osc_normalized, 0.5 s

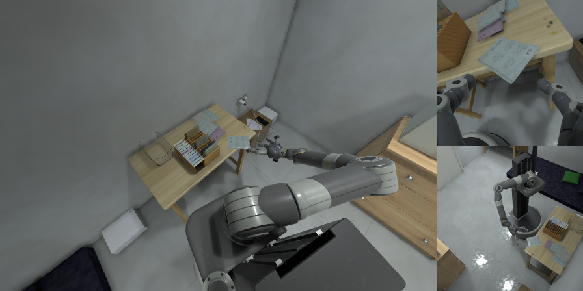R 420 -382 46, 80 37 -47, 18 -90 -41, 100, tips 0 -68 176, 30 124 157, 0 55 178, -30 124 158. Base. Head -28 55. Camera 4 122 929, 51 -27 -82, -47 -88 0

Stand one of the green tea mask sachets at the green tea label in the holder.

[-0.008, -0.034, -0.066, 0.502, -0.047, -0.261, 0.16, 0.000, 0.079, 0.001, 0.000, 0.000, 0.000, 0.000, -0.111, 0.000, 0.000, 0.000, 0.000, 0.000, 0.000, 0.000, 0.000, 0.000]
